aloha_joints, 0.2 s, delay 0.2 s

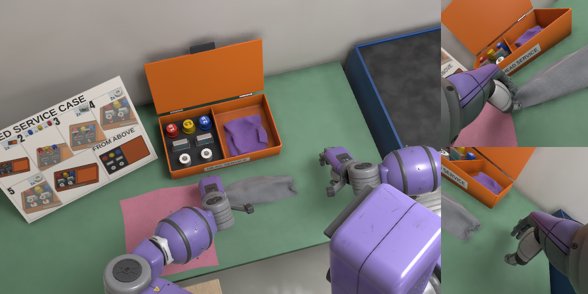R joints 87 61 -96 133 28 -77 91, 407 -187 60, 0 0 -100, 99 -14 0, 46, tips 15 16 124, 23 77 126, 6 77 125, -10 40 66. L joints 101 47 -115 114 30 -55 86, 475 138 18, 0 0 -100, -99 14 0, 14, tips 15 -30 124, 21 -59 126, 4 -60 125, -12 -61 122. Torso joints 493. Base. Camera 69 255 1300, 39 -13 -91, -38 -93 -3
[1.755, 0.822, -2.014, 1.992, 0.521, -0.954, 1.504, 0.15, 0.015, -0.030, 0.124, 0.021, -0.059, 0.126, 0.004, -0.060, 0.125, -0.012, -0.061, 0.122, 1.520, 1.068, -1.683, 2.326, 0.493, -1.347, 1.580, 0.48, 0.015, 0.016, 0.124, 0.023, 0.077, 0.126, 0.006, 0.077, 0.125, -0.010, 0.040, 0.066, 0.493, 0.000, 0.000, 0.000]

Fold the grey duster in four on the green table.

[1.755, 0.822, -2.014, 1.992, 0.521, -0.954, 1.504, 0.00, 0.015, -0.037, 0.124, 0.021, -0.048, 0.125, 0.004, -0.052, 0.125, -0.012, -0.052, 0.122, 1.520, 1.068, -1.683, 2.325, 0.493, -1.348, 1.580, 0.48, 0.015, 0.016, 0.124, 0.023, 0.077, 0.126, 0.006, 0.078, 0.125, -0.010, 0.040, 0.066, 0.493, 0.000, 0.000, 0.000]
